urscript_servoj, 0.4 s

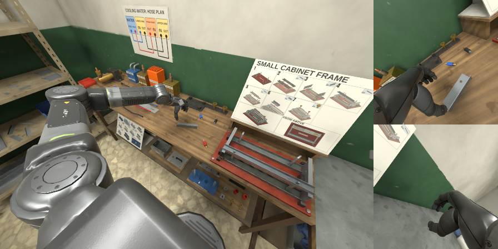R joints 80 69 -80 122 18 -92 78, 501 -413 236, 34 -41 -85, 75 -42 51, 33, tips 15 23 124, 24 70 125, 7 71 125, -10 40 66, -22 39 60. L joints 77 74 -91 99 63 -41 39, 509 388 80, 4 -6 -100, -100 0 -4, 73, tips 15 -3 124, 21 -91 125, 4 -91 126, -12 -92 122, -28 -92 108. Torso joints 336. Base. Head 34 46. Camera 65 40 578, 57 40 -72, 56 -83 -1
servoj([1.3955, 1.2104, -1.3979, 2.1281, 0.3172, -1.6018, 1.3616]) # right
rq_move(168) # right
set_thumb([0.015, 0.023, 0.124]) # right
set_index([0.024, 0.070, 0.125]) # right
set_middle([0.007, 0.071, 0.125]) # right
set_ring([-0.010, 0.040, 0.066]) # right
set_little([-0.022, 0.039, 0.060]) # right
servoj([1.3510, 1.2828, -1.5926, 1.7291, 1.0924, -0.7193, 0.6874]) # left
rq_move(61) # left
set_thumb([0.015, -0.003, 0.124]) # left
set_index([0.021, -0.091, 0.125]) # left
set_middle([0.004, -0.091, 0.126]) # left
set_ring([-0.012, -0.092, 0.122]) # left
set_little([-0.028, -0.092, 0.108]) # left
set_torso([0.336])
set_base([0.000, 0.000, 0.0000])
set_head([0.5993, 0.7977])

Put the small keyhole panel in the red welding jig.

servoj([1.3961, 1.2087, -1.3980, 2.1288, 0.3167, -1.6040, 1.3614]) # right
rq_move(169) # right
set_middle([0.006, 0.070, 0.125]) # right
set_ring([-0.010, 0.041, 0.065]) # right
set_little([-0.021, 0.039, 0.060]) # right
servoj([1.3501, 1.2816, -1.5927, 1.7264, 1.0934, -0.7179, 0.6869]) # left
set_base([0.000, 0.069, 0.0024])
